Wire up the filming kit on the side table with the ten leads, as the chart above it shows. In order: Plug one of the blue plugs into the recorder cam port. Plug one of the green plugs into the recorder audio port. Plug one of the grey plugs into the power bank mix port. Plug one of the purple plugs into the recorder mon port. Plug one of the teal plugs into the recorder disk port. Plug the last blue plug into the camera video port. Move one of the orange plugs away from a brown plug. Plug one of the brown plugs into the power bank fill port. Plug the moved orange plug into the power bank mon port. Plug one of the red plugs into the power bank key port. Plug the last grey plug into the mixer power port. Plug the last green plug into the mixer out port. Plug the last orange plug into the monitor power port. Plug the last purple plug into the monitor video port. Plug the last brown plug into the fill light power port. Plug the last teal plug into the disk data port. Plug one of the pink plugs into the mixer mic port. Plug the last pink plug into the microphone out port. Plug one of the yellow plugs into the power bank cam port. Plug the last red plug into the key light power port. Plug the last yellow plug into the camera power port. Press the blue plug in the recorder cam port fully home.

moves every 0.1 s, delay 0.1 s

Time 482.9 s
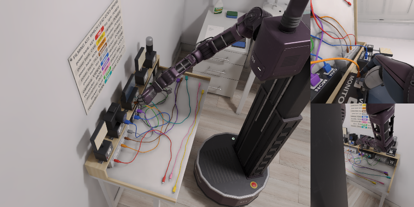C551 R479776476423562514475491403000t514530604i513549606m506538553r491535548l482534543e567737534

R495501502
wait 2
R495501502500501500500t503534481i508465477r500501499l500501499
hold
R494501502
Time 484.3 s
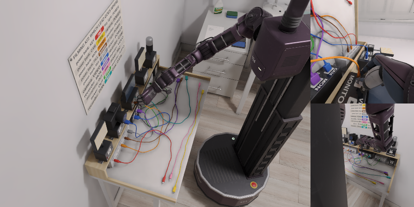C551 R478776476423562515475493403000t514530604i513549605m506538553r491536547l482535543e566736533

hold
hold
hold
R496501501t501519492i504480491
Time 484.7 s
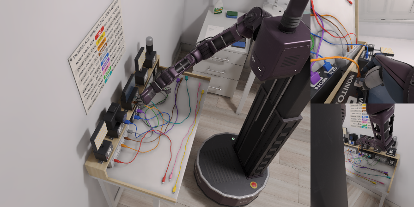C551 R478776476423562515475493403000t514530604i513549605m506538553r491536547l482535543e566736533

R498501501t501500500i500499500
R500501500500500500500t500498500i500502500
R501500499t500496500i500504500
R504498498t500491500i500508499m500500502r500500501l500500501
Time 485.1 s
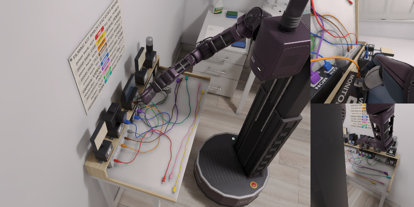C551 R478776477423562515475493403004t514528604i513551606m506538553r491536547l482535543e566736534

R508495497t499491500i500509499m500500503r500498505l501498502
R515489494t499495501i500505500m500499503r500499504l501498504
R523485495500502500500m500499506r500498504l500499503
R532491507500509500500t499500500m500499506r500499504l500500502
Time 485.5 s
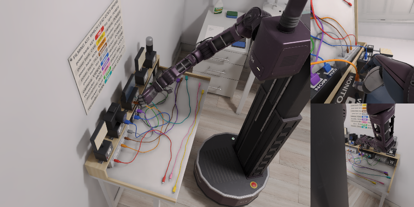C551 R482773475424563516475493403016t513520604i513559605m506537556r492534551l482533546e570738535

R538500523501517500500r500500504l500500503
R538510537501524500500m499500503
R535517544502529500500r500500502
R532521546502532500500l500500501
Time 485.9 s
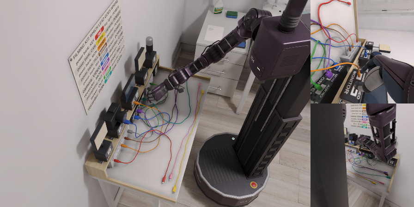C551 R496774487430563535451494413015t513520604i513559606m505536562r492534555l482533549e589749535

R531522545502534500500
R529522543503535500500l500500501e537513474
R528521542503535499500e526508478
R527520542502534499500
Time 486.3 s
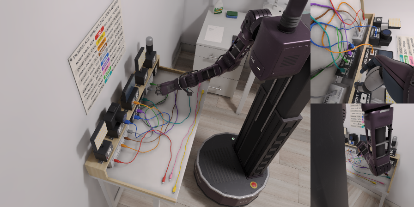C551 R509783506454562564417496444015t513520604i513559606m505536562r492534556l482533550e605754526

R528520543502534499500
R529521545502534499500
R529522546501534499500
R530523548501531498500
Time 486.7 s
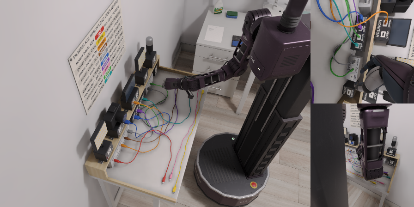C551 R521791525489561578401498488015t513520604i513559606m505536562r492533556l482533550e610755519

R530524547501527498500
R525523539501520499500
R518520528501513499500
R510515514500507499500
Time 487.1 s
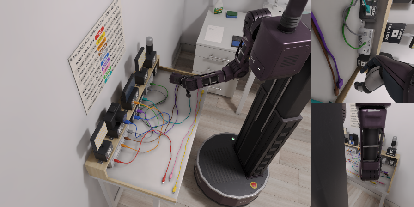C551 R532800543517560578402500521015t513520604i513559606m505536562r492533556l482533550e611755520

R504510505
hold
R500501499
R500500499
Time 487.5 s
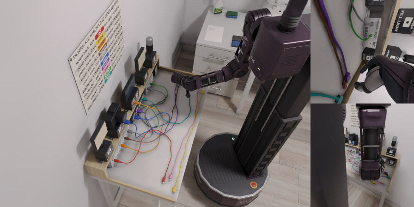C551 R534804546521560577403500526015t513520604i513559606m505536562r492533556l482533550e611755520

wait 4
R499500499
hold
hold
hold
R496507501
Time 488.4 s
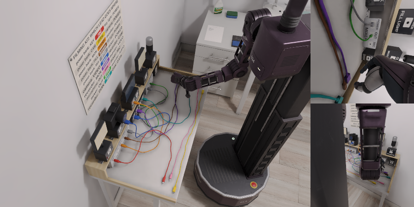C551 R534804546521560577403500525015t513520604i513559606m505536562r492533556l482533550e611755520

R493515504501501501500
R493519504
R495517501500501500500
R498514500
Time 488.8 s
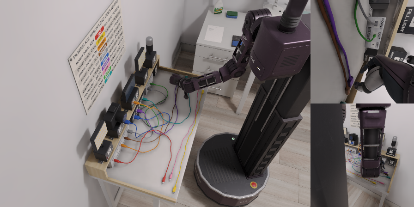C551 R532809547521560577404499526015t513520604i513559606m505536562r492533556l482533550e606755519

R500510499
R501505499
R500501499
R496500501
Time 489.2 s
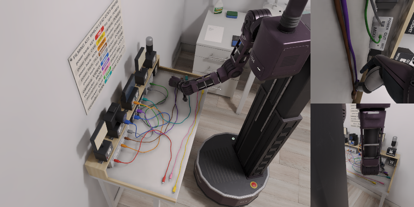C551 R531813547521560577404500527015t513520604i513559606m505536562r492533556l482533550e604755519

R492500502
R489500503
R489499503
R490498502
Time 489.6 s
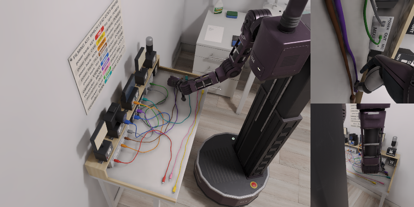C551 R528813548521560577404500527015t512520604i513559606m505536562r492533556l482533550e600754519

R492495501
R496486499
R501479498
R506478496
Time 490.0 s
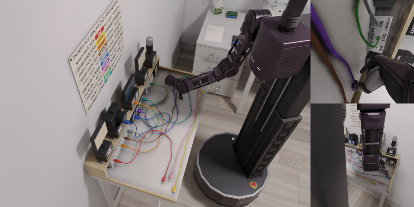C551 R525810549521560577404500527015t512520604i513559606m505536562r492533556l482533550e600754519

R508482496
R506489497
hold
R500499499
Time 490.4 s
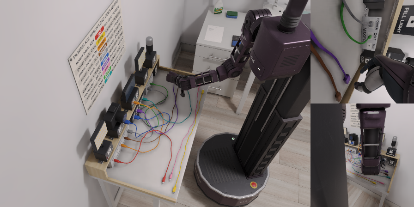C551 R528804548521560577404500527015t512520604i513559606m505536562r492533556l482533550e604755519

hold
hold
hold
R503504504500497500500
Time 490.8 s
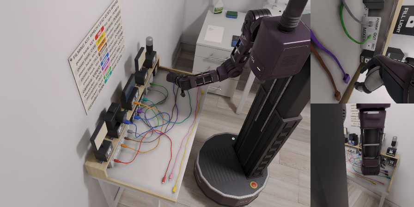C551 R528804548521560577404500527015t512520604i513559606m505536562r492533556l482533550e604755519

R505509509500494499500e509499516
R507515511500491499500e509498524
R506518509500490499500e507497525
R504516505500493499500e503498516
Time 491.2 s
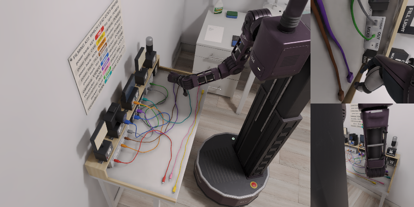C551 R529809552514560579401501516015t512520604i513559606m505536562r492533556l482533550e607754527

R502511502
R500508500499499500500
R499507499
R500505499
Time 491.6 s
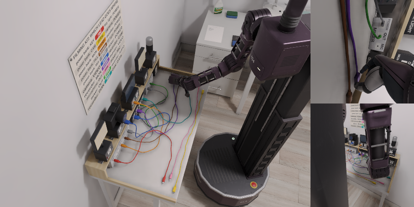C551 R530813552511560579401502513015t512520604i513559606m505536562r492533556l482533550e606754528

hold
hold
Rt500504500i499495500
R500500499501500501500
Rt500504500i500494500
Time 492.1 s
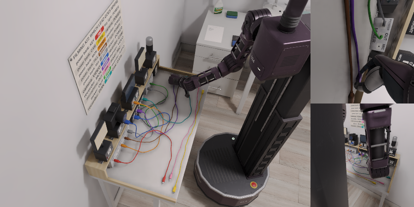C551 R530814552511560579401501513013t513522604i513557606m505536562r492533556l482533550e606754528

R500499499t500504500i501494500
Ri501493500
Rt501504499i501494498
Rt501514495i502486494m500500498r500500498l501500498
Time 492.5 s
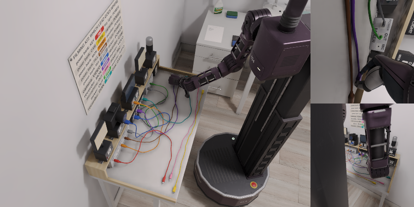C551 R530814552511560579401500513009t513523605i513553606m505536562r492533556l482533550e606754528

Rt503523491i504479490m501500497
Rt503524491i504479491r500500497
Rt502523491i504478490m500500497l500500498
Rm500500497r500500498
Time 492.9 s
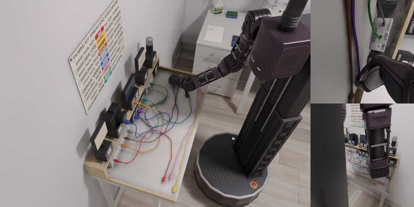C551 R530814552511560579401501513007t513525604i513551605m506536560r492533553l482533548e606754528

Rr500500498l502498500
hold
Rt503522492
Rt504522492l501499501
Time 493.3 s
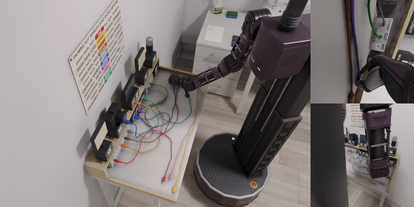C551 R530813552511560579401500513006t512525604i515552605m506536557r492533552l484531547e606754528

hold
hold
hold
hold
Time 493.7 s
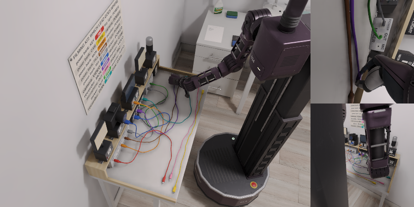C551 R530813552511560579401500513006t512525604i515551605m506536557r492533551l484531548e606754528

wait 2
R500496499
R500491498
R497482492500497500500
R493474483500492500500
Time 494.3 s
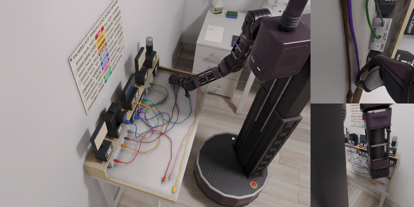C551 R530811552511560579401501513006t512525604i515551605m506536557r492533551l484531548e608754529

R486468469500485500500
R481465457500478500500
R478466450500471500500
R478469448500467500500
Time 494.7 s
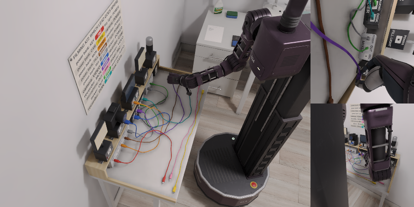C551 R523798538491560579401501488006t512525604i515551605m506536557r492533551l484531548e611754531

R478472450501466500500
R478473450500465501500e484491525
R477475451500465500500
R477476452500466500500
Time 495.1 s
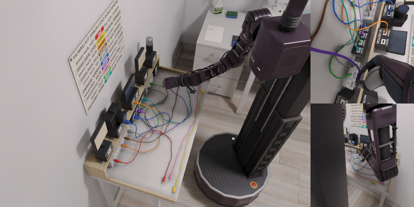C551 R513787517455560566417501444006t512525604i515551605m506536557r492533551l484531548e605751540

R476474450500466500500
R474472449499467500500
R471472451499470500500
R470475457499476500500
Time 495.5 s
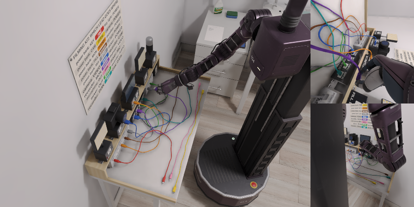C551 R504777498432560543447501415006t512525604i515551605m506536557r492533551l484531548e593746545

R470483472500485500500
R473492488500492500500
R481498498
R490500501
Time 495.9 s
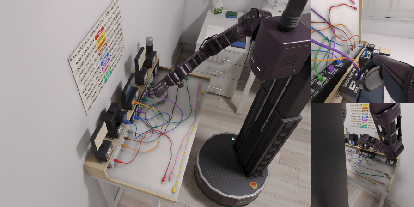C551 R491770485424560525469501405006t512525604i515551605m506536557r492533551l484531548e576738545

R496500501
hold
hold
hold
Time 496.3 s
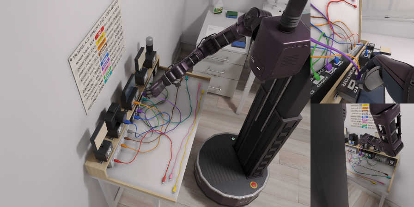C551 R489770486424560525469500405006t512525604i515551605m506536557r492533551l484531548e575738544

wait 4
R502500499
hold
R501499499
hold
hold
R497505501497500500500
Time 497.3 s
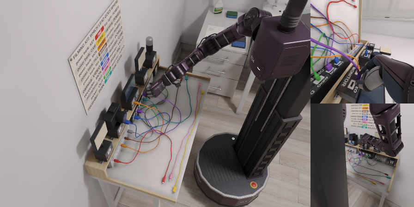C551 R489770486424560525469500405006t512525604i515551605m506536557r492533551l484531548e575738545

R494511502495501500500
R493513503494502500500
R493512502494502501500
R494507502496501501500
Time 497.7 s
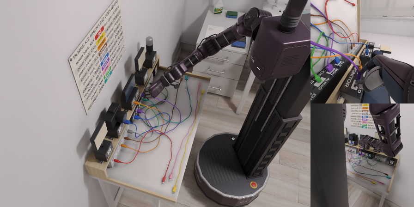C551 R487775487424561522468494406006t512525604i515551605m506536557r492533551l484531548e576739543

R495503501
R497500501
hold
hold
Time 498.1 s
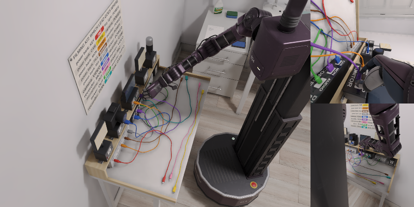C551 R485776488424562521467491406006t512525604i515551605m506536557r492533551l484531548e575739542

hold
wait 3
R500500498500503501500
R499500498500505501500
R498500499500504501500
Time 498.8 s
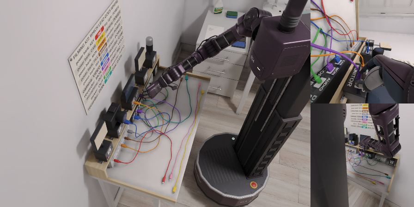C551 R484776488424561523464491407006t512525604i515551605m506536557r492533551l484531548e576741540

R497500500
R496500501
R497500500
hold
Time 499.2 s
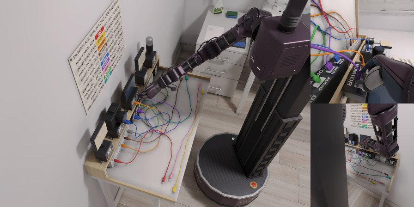C551 R483776488424561524463491408006t513525604i515551605m506536557r492533551l484531548e576741539

R499500500
hold
hold
hold
Rt501513497i500489496m500500504r500501503l499502502
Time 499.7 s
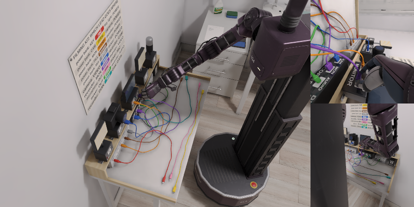C551 R483776488424561524463491408006t513525604i515551605m506536557r492533551l484531548e576741539

Rt503526490i503476489m500500502r500501501l499501501
R498499501500499500500t504536481i505467480m500501499r500501499l500501499
R497499502501498500500m500500497
R496499502501498500500t504536481i507467480r500500498l501500498
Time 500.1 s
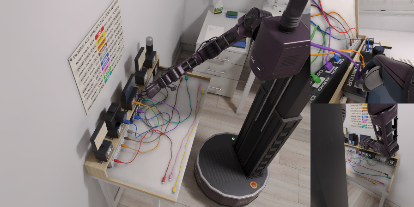C551 R483776488424561523464491407006t513526604i514552605m506537558r492534552l483532548e575740540

R496500502500498500500t504535482m500500497r500500498l500500498
R495500502500498500500r500500498l500500498
R494500503
R492500503500499500500m500500498r500500498l500501498
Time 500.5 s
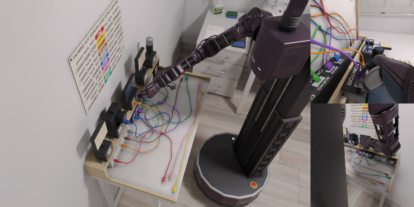C551 R483776488424561521467491406006t513526604i514551605m506537555r492534550l483532546e574739542

R492500503500499500500
hold
R492500502
Rm500501499r499501499l500501499
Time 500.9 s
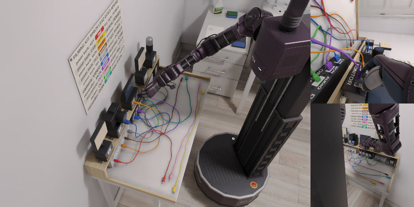C551 R483776488424561520468491406006t513526604i514551605m506537553r492534548l482533544e573738542

hold
hold
R492501502501500501500
R492501502502500500500
R491501502503500500500
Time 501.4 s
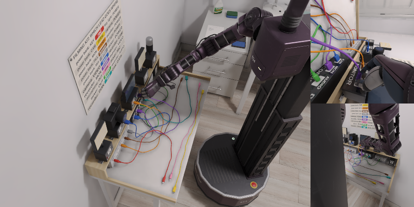C551 R482776488423561521468492406006t513526604i514551605m506538552r491535547l482534543e573738542

R491502503503500500500
hold
hold
hold
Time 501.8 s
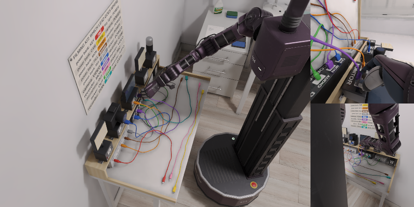C551 R482776488424561522468495405006t514526604i514551605m506538552r491535547l482534543e572737542

R492500503500501500500t502536481r500501499l500501499
hold
hold
hold
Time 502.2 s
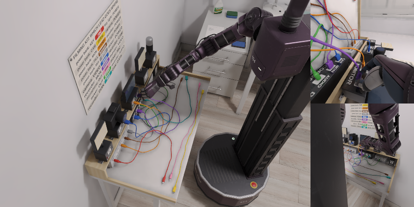C551 R481776489424561522468494405006t512526604i514551605m506538552r491536547l482535543e572737542

hold
hold
R496500501t502525490i504476489
R498500501t500506498i501494498
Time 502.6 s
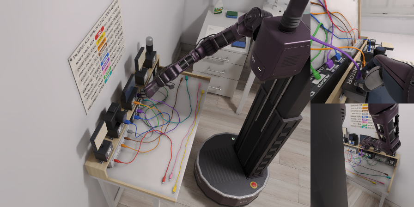C551 R481776489424561522468494406006t512526604i514552605m506538552r491536546l482535543e572737542

R500500500t500498500i500501500
R501500500t500496500i501503500
R504498499t500494500i500505500m500500501r500500501l500500501
R508495497t500495500i499505500m500499505r500498503l500499503
